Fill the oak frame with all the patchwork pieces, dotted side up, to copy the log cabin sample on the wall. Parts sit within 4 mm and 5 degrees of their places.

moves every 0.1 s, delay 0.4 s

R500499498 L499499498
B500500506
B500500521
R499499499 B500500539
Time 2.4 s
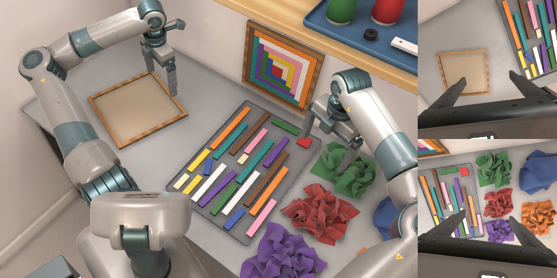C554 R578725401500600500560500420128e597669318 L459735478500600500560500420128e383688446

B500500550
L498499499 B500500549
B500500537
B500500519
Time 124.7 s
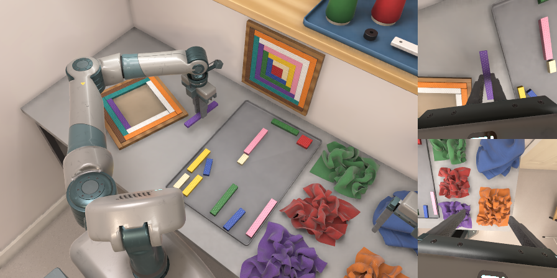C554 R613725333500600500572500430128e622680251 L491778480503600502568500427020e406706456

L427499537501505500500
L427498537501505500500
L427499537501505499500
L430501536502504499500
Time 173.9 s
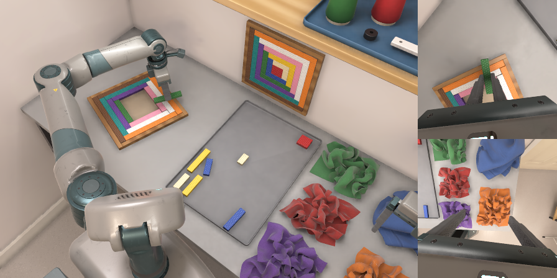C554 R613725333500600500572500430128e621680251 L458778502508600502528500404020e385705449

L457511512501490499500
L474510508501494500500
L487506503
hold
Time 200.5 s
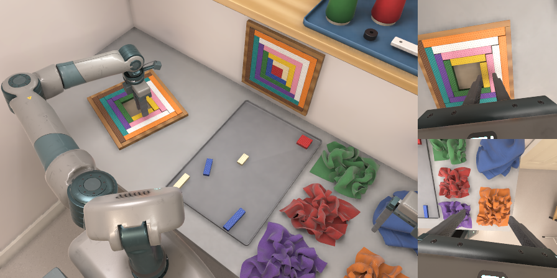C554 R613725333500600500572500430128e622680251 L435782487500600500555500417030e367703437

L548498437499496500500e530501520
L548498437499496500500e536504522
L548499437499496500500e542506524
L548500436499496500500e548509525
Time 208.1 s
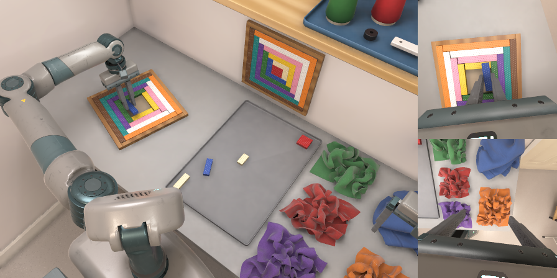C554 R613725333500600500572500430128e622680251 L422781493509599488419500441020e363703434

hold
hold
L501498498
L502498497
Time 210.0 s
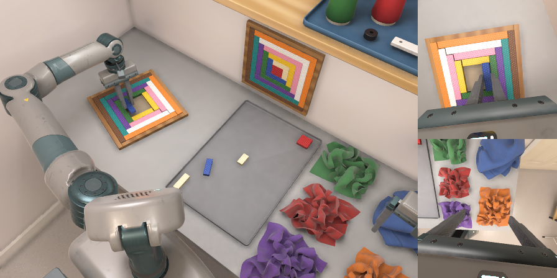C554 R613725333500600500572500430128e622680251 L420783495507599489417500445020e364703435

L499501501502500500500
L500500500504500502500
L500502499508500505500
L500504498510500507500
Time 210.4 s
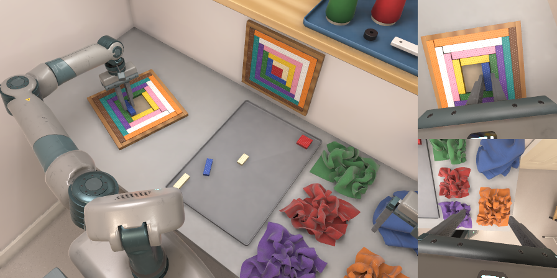C554 R613725333500600500572500430128e622680251 L420786496507599488417500445020e365704436

L499503497509500506500
L498501497
L498499497
hold
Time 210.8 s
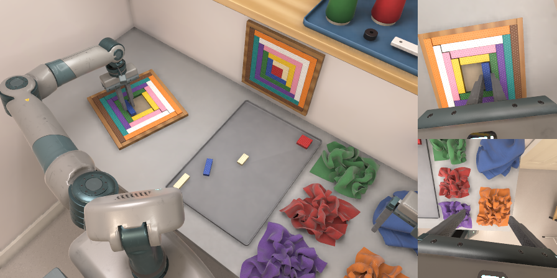C554 R613725333500600500572500430128e622680251 L420787496504600494417500445020e364704435

hold
hold
hold
hold
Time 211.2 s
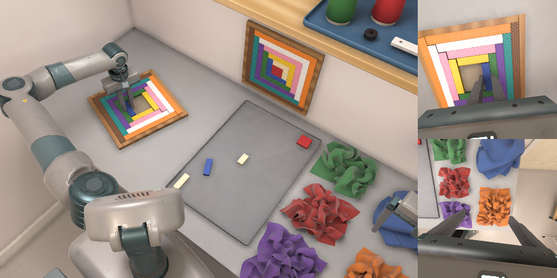C554 R613725333500600500572500430128e622680251 L419788496500600500417500445020e363703434

L499498498
hold
hold
L499499499500500500510
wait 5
L500493499
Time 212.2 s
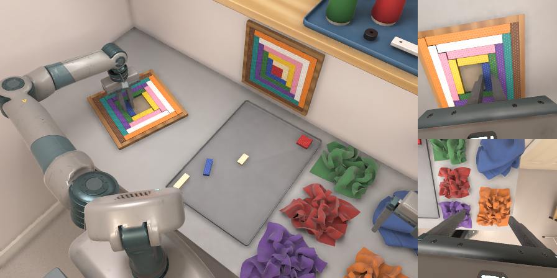C554 R613725333500600500572500430128e622680251 L419788496500600500417500445020e362703434

L500484499
L503478496500497500500
L509478491500491500500
L518483483500481500500
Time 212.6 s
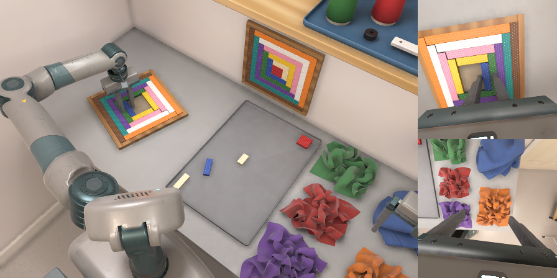C554 R613725333500600500572500430128e622680251 L419788496500600500417500445030e362703434

L530488473500471500500
L539491465500463500500
L545494460500459500500
L548496458499458500500
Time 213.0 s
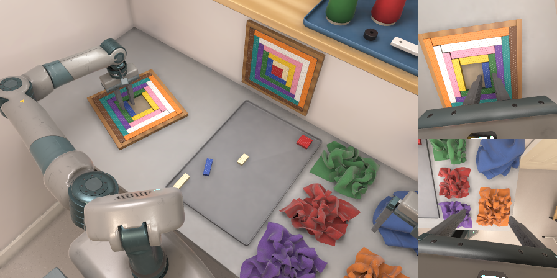C554 R613725333500600500572500430128e622680251 L419783495500600500417500444030e362703433

L549498457499458500500
L549498457499458500500
L549499456499458500500
L548499456499458499500e528505519
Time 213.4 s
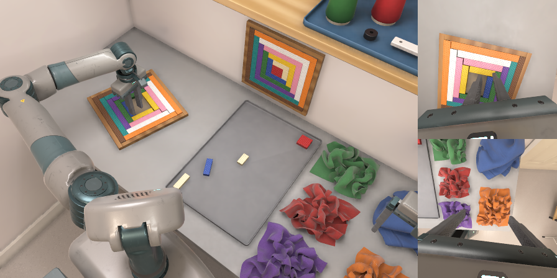C554 R613725333500600500572500430128e622680251 L431779485500600501446501416030e363703434

L549499457500458499500
L549498457500458499500
L549499457500458500500
L549499456499458500500
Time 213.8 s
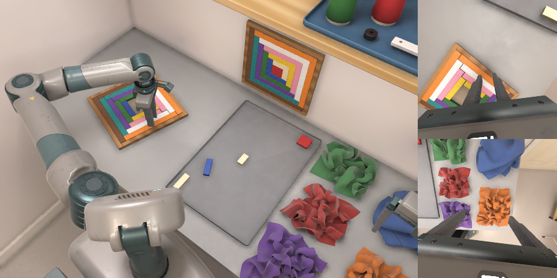C554 R613725333500600500572500430128e622680251 L446779473499600500486500401030e369705439

L549499457499458500500
L548499457499458499500e551510520
L548499457500458499500e555509519
L546501458500459499500e556510516
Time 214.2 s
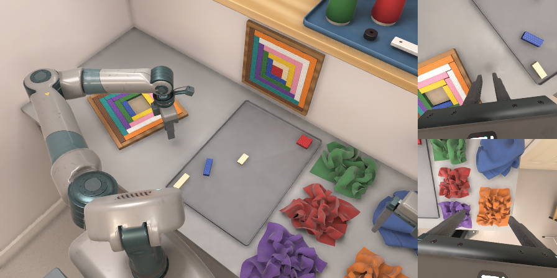C554 R613725333500600500572500430128e622680251 L465779457500600501540501408030e380707446

L544503461500461499500e555510514
L536507467499467499500e547512509
L527509475499476500500
L517508484499485500500
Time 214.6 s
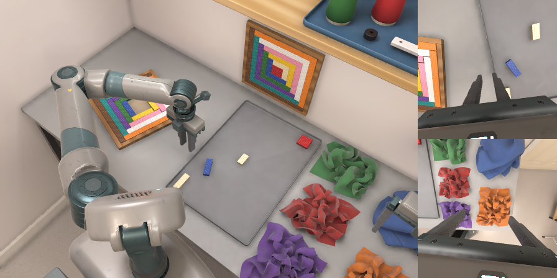C554 R613725333500600500572500430128e622680251 L481779442500600500578500438030e397711453

hold
hold
hold
hold
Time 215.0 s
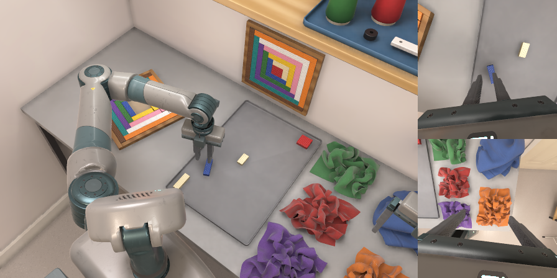C554 R613725333500600500572500430128e622680251 L495781431500600500596500473030e414714457

hold
hold
L499500500
hold
hold
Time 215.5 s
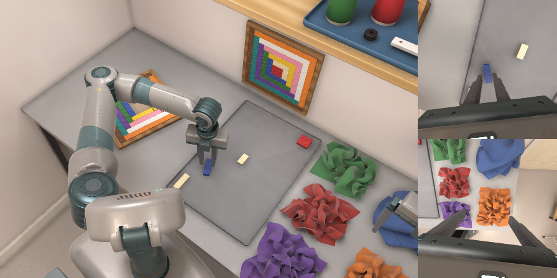C554 R613725333500600500572500430128e621680251 L497782429500600500598500480030e417716457

L500508500
L500517501
L499520500
L499516500
L499509499
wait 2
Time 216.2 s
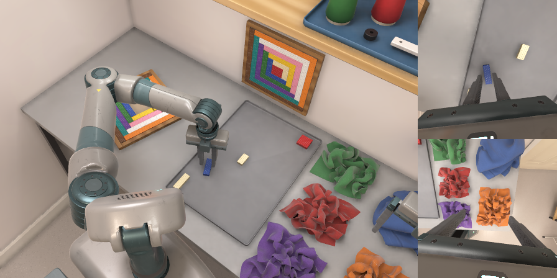C554 R613725332500600500572500430128e621680251 L497784429500600500598500480030e417717457

hold
L499499500500500499469
hold
hold
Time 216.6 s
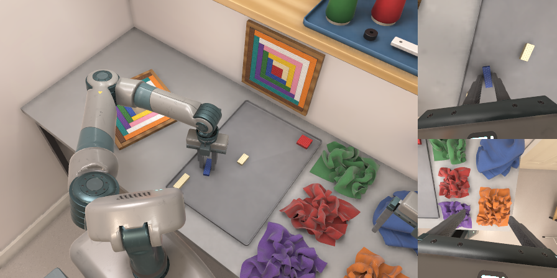C554 R613725333500600500572500430128e622680251 L497789429500600500598500480030e416719457

hold
L500497499
L500487499
L499477500
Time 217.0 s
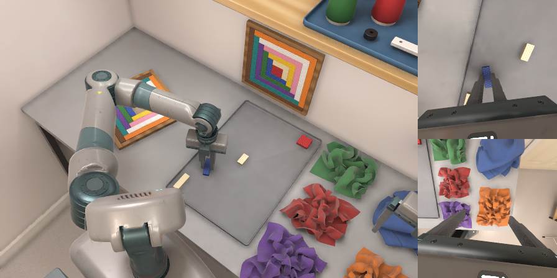C554 R613725333500600500572500430128e622680251 L497789429500600500598500480021e416719457

L494473506501502500500
L486477514501505500500
L474483528502509500500
L463488540502512500500
L454492549502514500500
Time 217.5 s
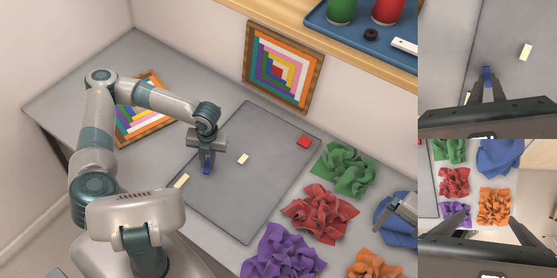C554 R613725333500600500572500430128e622680251 L497786430501600500598499480020e416718457

L450495554503515499500e442484483
L448497555503516499500
L448498556503516499500
L448499556503516499500
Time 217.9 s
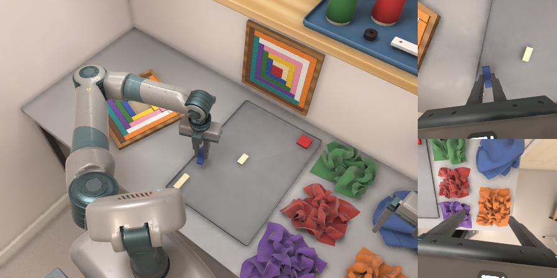C554 R613725333500600500572500430128e621680251 L490780437501600501596500471020e407713456

L449499556503515499500
L449499556503515499500
L449499555503515499500
L449499555504516498500
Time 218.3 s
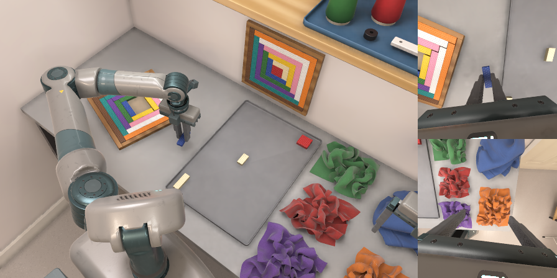C554 R613725333500600500572500430128e621680251 L473778456503600503589499454020e386709449

L449499555504516498500
L449499555503516498500
L450499555503515498500
L452503552503514499500
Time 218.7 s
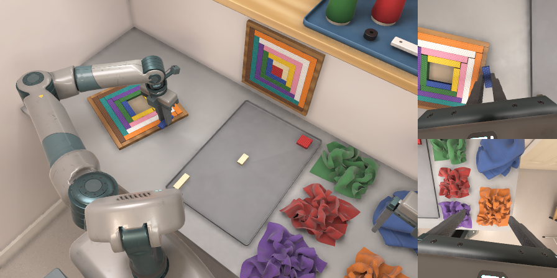C554 R613725333500600500572500430128e621680251 L456778475505600505579499439020e373706442

L457506547503513499500
L467510536502510499500
L477511525502507499500
L488509513
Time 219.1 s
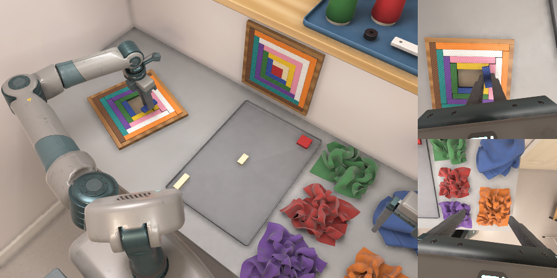C554 R613725333500600500572500430128e621680251 L439779494509599506567499425020e366704437

hold
hold
hold
hold
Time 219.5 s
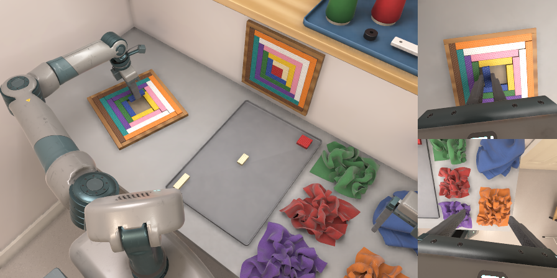C554 R613725333500600500572500430128e621680251 L427781507511599507557499418020e366705436

hold
L500498498
L501498498
hold
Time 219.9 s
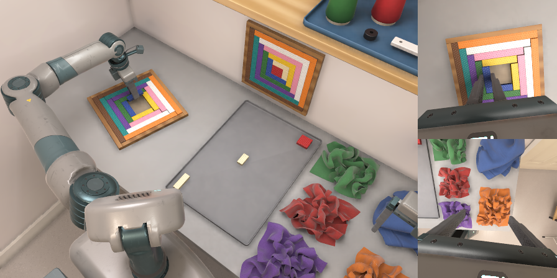C554 R613725333500600500572500430128e621680251 L425783509512599508556500417020e366705437

L501498498500501500500
Le502498502
hold
hold
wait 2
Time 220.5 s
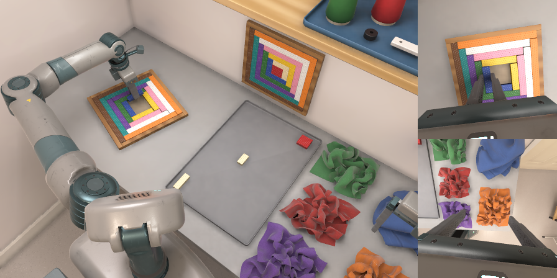C554 R613725333500600500572500430128e621680251 L425783509512599508555500417020e366705437

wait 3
L499504498
L498508498
L496508497
L496504497
L497501497499499502500
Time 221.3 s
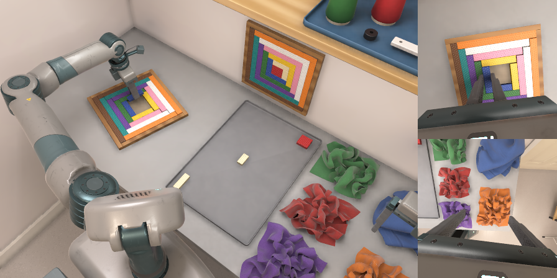C554 R613725333500600500572500430128e622680251 L425783509512599507555500416020e366704437

L499500498498500504500
L501503499495500508500
L501505500493500510500
L500504501494500509500
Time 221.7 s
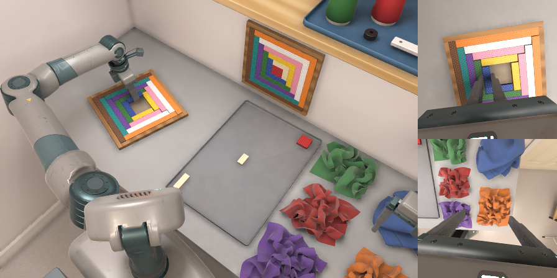C554 R613725333500600500572500430128e622680251 L424786508512599507555500416020e365704436

L499502502
hold
hold
hold
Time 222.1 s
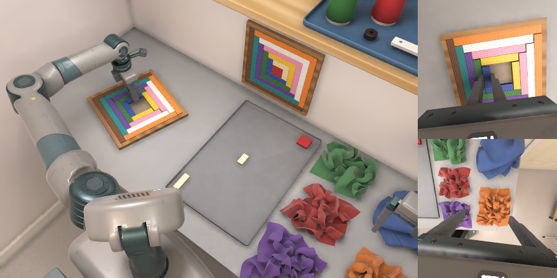C554 R613725333500600500572500430128e622680251 L424787508505600503555500416020e370706439

hold
hold
L500498499501500500510
hold
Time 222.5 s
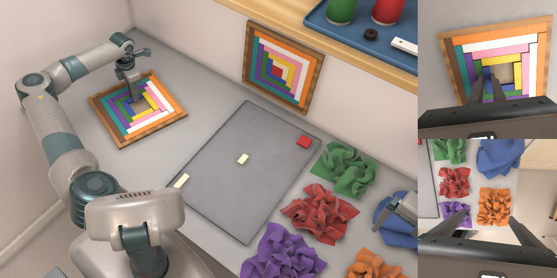C554 R613725333500600500572500430128e622680251 L424788509500600500555499416020e373707442

hold
L500499499500500500500
L500494499
L500485499
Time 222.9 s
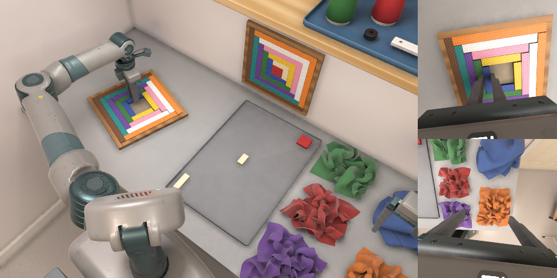C554 R613725333500600500572500430128e622680251 L424788509500600500555500416028e373707442

L503478494500499500500
L507478486500498500500
L515483471500496500500
L525487454500495500500
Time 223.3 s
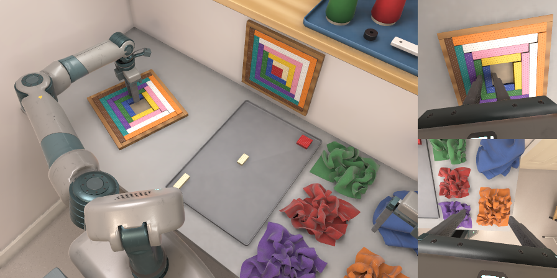C554 R613725333500600500572500430128e622680251 L424787509500600500555500416030e373707441

L534491440500493500500
L539494431500493500500
L541496426499492500500
L542498424499493500500
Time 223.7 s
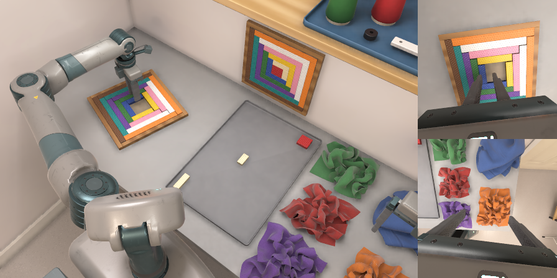C554 R613725333500600500572500430128e622680251 L427781504500600500557500418030e371706440

L542499424499492499500e507500506
L542500424499492499500e512502509
L542499424499492499500e521503514
L543499424498493500500
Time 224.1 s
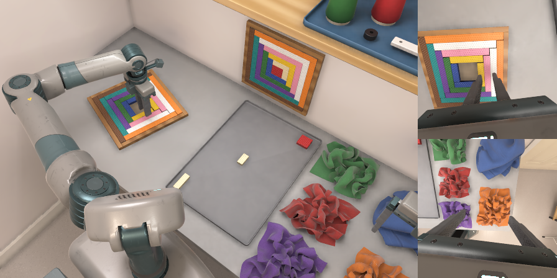C554 R613725333500600500572500430128e622680251 L440779481500600501564501423030e367704437

L543499424498493500500
L543500425498493500500
L541501427499492499500
L538504432499493499500
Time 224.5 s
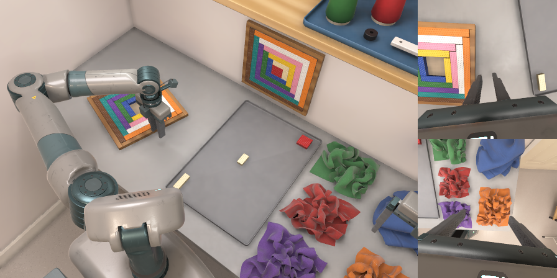C554 R613725333500600500572500430128e622680251 L454779456500600502571501429030e370705439

L531507442499494500500
L524509456499496500500e546514516
L515508472e530509510
L507505486
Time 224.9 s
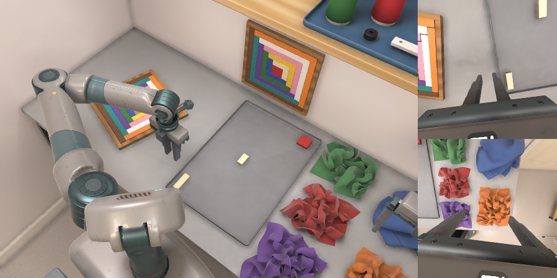C554 R613725333500600500572500430128e622680251 L468779432500600501577501436030e383709447

hold
L500500498
hold
hold
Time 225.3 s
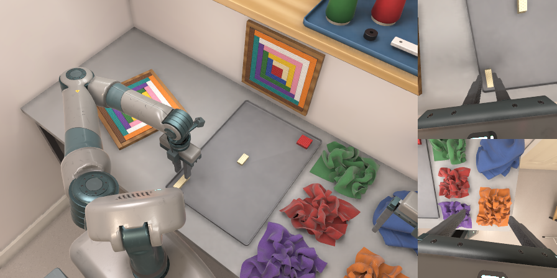C554 R613725333500600500572500430128e622680251 L476782418500600501580501440030e399713453

hold
hold
L499500500
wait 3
L499508500
L498516500500499500500
L498520499
L499516499
